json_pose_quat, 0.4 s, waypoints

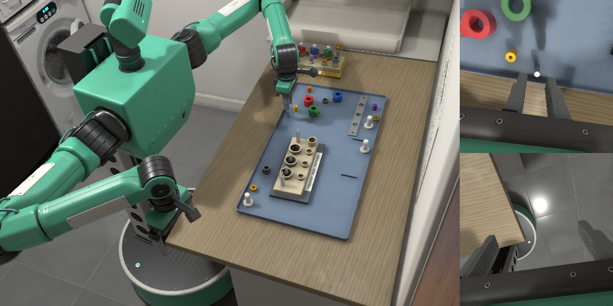R 440 -371 246, 0 0 -100, 0 -100 0, 110. L 399 345 71, 0 0 -100, 14 -99 0, 25. Base. Camera 956 -795 1161, -42 56 -72, 86 49 -12
{"right": {"position": [0.440, -0.371, 0.246], "rotation": [0.000, -1.000, 0.000, 0.001], "gripper": 0.110}, "left": {"position": [0.399, 0.345, 0.071], "rotation": [0.002, 0.998, 0.069, 0.000], "gripper": 0.025}, "base": [0.000, 0.000, 0.000]}

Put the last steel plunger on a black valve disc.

{"right": {"rotation": [0.000, -1.000, 0.000, 0.000]}, "left": {"position": [0.400, 0.344, 0.036], "rotation": [0.000, 0.998, 0.069, 0.000]}}
